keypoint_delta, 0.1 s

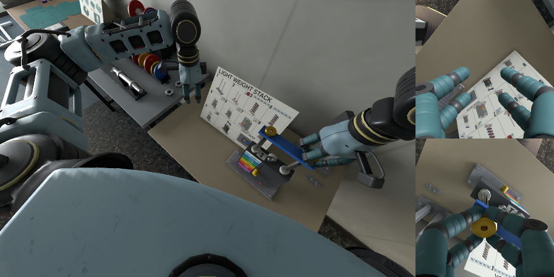R 271 342 117, 0 100 0, -99 0 12, 2, tips 19 -9 129, 19 9 129, -19 9 129, -19 -10 129. L -54 387 372, -1 100 0, -7 0 100, 37, tips 19 27 131, 19 -26 131, -19 -27 131, -19 26 131. Base. Camera 715, 0 90 44, 100 0 0

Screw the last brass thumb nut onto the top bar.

R500502499490501491507501509t499508497i501486493m501488494r501514493 L500500499500500496499500505t500500500i500500500m500500500r500500500 B500500500
